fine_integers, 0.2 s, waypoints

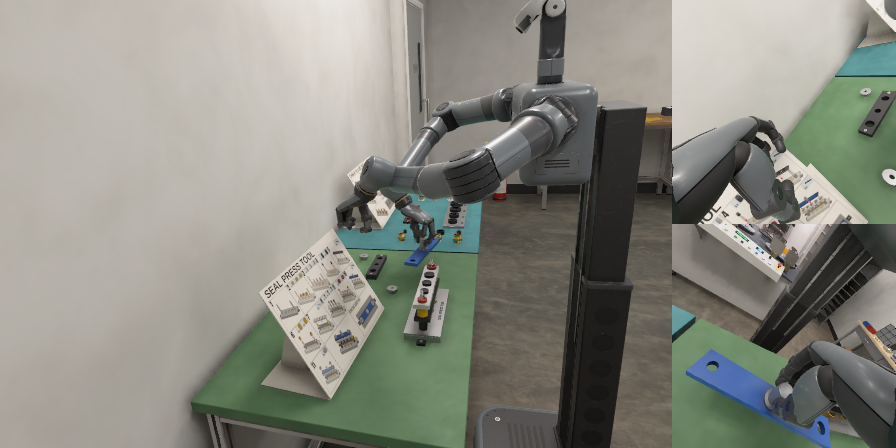R 408 -130 131, 0 1 -100, -94 34 0, 14, tips 17 31 123, 25 62 125, 6 61 124, -14 42 57. L 579 139 264, 0 1 -100, -92 39 0, 23, tips 17 -19 108, 26 -74 109, 6 -44 75, -13 -41 67. Base. Camera 262 1330 721, 28 -90 -33, -96 -27 -10
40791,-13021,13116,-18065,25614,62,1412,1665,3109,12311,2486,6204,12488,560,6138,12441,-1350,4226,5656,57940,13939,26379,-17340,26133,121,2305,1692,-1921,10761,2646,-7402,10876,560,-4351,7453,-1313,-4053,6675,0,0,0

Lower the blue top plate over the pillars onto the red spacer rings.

40636,-11690,14902,-16117,26882,55,0,1980,5824,11195,2391,4645,11940,560,4767,11813,-1327,4146,5701,57908,13943,26388,-17337,26125,120,2343,1684,-1839,10786,2684,-7439,10889,560,-4383,7385,-1325,-4075,6615,1,1,2
